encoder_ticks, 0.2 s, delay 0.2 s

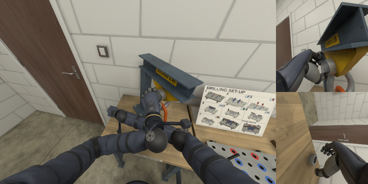R joints 52 -7 -80 68 14 -41 -14, 570 222 53, 71 -3 -70, 4 100 0, 61, tips 15 9 124, 21 85 125, 4 84 125, -12 85 122, -27 87 109. L joints 38 3 -69 124 129 96 -100, 488 -51 328, 84 -22 -50, -55 -40 -74, 34, tips 15 -22 124, 21 -71 125, 4 -70 125, -13 -65 122, -27 -67 109. Torso joints 745. Base. Camera 135 8 646, 76 7 -64, 10 -100 0
2636,1971,1138,2821,2203,1580,1884,61,15,9,124,21,85,125,4,84,125,-12,85,122,-27,87,109,2482,2080,1263,3457,3518,3144,910,34,15,-22,124,21,-71,125,4,-70,125,-13,-65,122,-27,-67,109,745,0,0,2048

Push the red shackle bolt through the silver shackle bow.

2634,1973,1138,2823,2198,1583,1885,60,14,9,124,21,84,125,4,84,125,-12,86,122,-27,87,109,2483,2078,1264,3462,3521,3146,905,19,21,-61,108,20,-47,117,5,-59,122,-13,-65,122,-27,-67,109,745,0,0,2048
